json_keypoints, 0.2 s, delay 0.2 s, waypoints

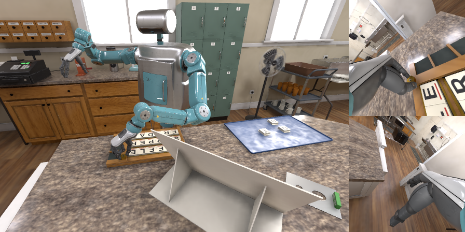R 421 -342 314, 0 0 -100, 100 0 0, 96, tips 15 -12 123, 21 106 124, 4 106 125. L 557 183 55, 0 0 -100, -89 45 0, 10, tips 22 -30 124, 15 -64 126, 7 -45 62. Base. Camera 864 675 542, -72 -51 -48, -57 82 -1
{"right": {"points": [420.7, -342.1, 434.2, 363.0, -342.1, 314.1, 479.0, -342.1, 314.3], "thumb": [15.0, -12.0, 123.1], "index": [21.2, 105.6, 124.3], "middle": [4.1, 106.3, 125.3]}, "left": {"points": [556.5, 183.0, 174.7, 543.6, 189.6, 54.7, 570.1, 176.3, 54.8], "thumb": [21.8, -30.0, 124.0], "index": [15.0, -64.5, 125.6], "middle": [6.5, -44.7, 62.3]}, "base": [0.0, 0.0, 0.000]}

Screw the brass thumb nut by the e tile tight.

{"right": {"points": [420.7, -342.3, 434.3, 362.7, -342.3, 314.3, 478.7, -342.3, 314.3]}, "left": {"points": [556.5, 182.6, 180.8, 539.7, 190.4, 60.8, 572.9, 173.9, 60.8], "thumb": [19.2, -23.8, 124.0], "index": [14.8, -70.1, 125.8], "middle": [6.5, -44.7, 64.3]}, "base": [-0.6, 0.2, 0.000]}
